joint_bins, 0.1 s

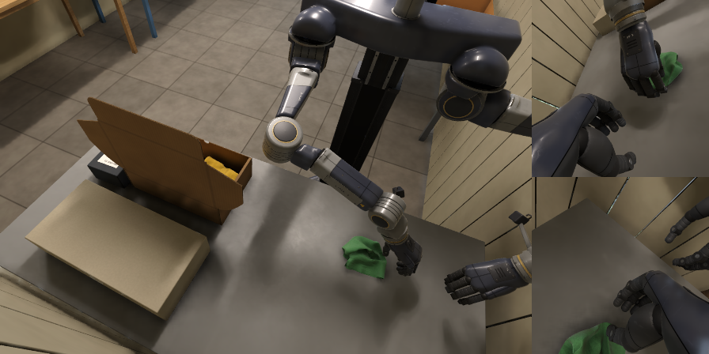R joints -11 78 -98 64 90 -46 -15, 412 218 831, 0 -8 -100, 4 100 -8, 28, tips 15 26 125, 21 68 126, 4 69 126, -13 69 122, -27 71 109. L joints 81 88 -100 85 123 -61 -66, 452 365 902, 0 -1 -100, -53 85 0, 40, tips 15 -19 124, 21 -74 126, 4 -74 126, -12 -75 122, -27 -77 109. Torso joints 549. Base. Camera 858 -24 1642, -55 -21 -81, -40 92 4

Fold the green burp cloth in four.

139 130 128 139 126 129 132 80 128 128 128 128 128 128 128 128 128 128 128 128 128 128 128 128 128 128 128 128 128 128 106 128 128 128 128 128 128 128 128 128 128 128 128 128 128 128 128 128 128 128
